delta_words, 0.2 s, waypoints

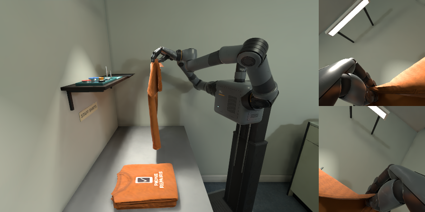R -39 -3 1322, -82 57 -3, -57 -82 -1, 0, tips 16 40 124, 24 53 125, 6 51 126, -13 48 121. L -32 2 940, -82 58 -2, 58 82 1, 0, tips 16 -38 124, 24 -52 125, 6 -53 126, -13 -47 121. Base. Camera 722, -1 29 96, 100 2 0

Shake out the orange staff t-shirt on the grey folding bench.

R right 21 down 5 away 2 tipright 3t504529486i499484493m500489494r500500500 L right 21 down 5 away 2 tipright 3t505468486i499518492m500510495r500500500 B500500500
